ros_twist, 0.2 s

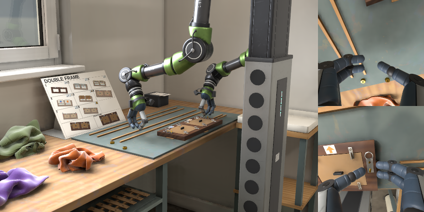R 262 -170 43, 0 7 -100, -1 -100 -7, 21, tips 0 -20 129, 12 18 130, -12 19 130. L 342 304 60, -2 2 -100, -93 37 2, 26, tips 0 22 129, 12 -21 131, -12 -20 131. Base. Camera -673 1575 508, 57 -80 -21, -82 -58 0

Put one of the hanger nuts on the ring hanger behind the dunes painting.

right_twist: {linear: {x: 0.002, y: 0.001, z: 0.000}, angular: {x: 0.00, y: 0.00, z: 0.00}}
right_gripper: {position: 0.022}
right_thumb: {thumb_x: 0.000, thumb_y: 0.000, thumb_z: 0.000}
right_index: {index_x: 0.000, index_y: 0.000, index_z: 0.000}
right_middle: {middle_x: 0.000, middle_y: 0.000, middle_z: 0.000}
left_twist: {linear: {x: 0.096, y: 0.159, z: -0.022}, angular: {x: -0.05, y: -0.04, z: 1.46}}
left_gripper: {position: 0.026}
left_thumb: {thumb_x: 0.000, thumb_y: 0.000, thumb_z: 0.000}
left_index: {index_x: 0.000, index_y: 0.000, index_z: 0.000}
left_middle: {middle_x: 0.000, middle_y: 0.000, middle_z: 0.000}
cmd_vel: {linear: {x: 0.000, y: 0.000}, angular: {z: 0.00}}
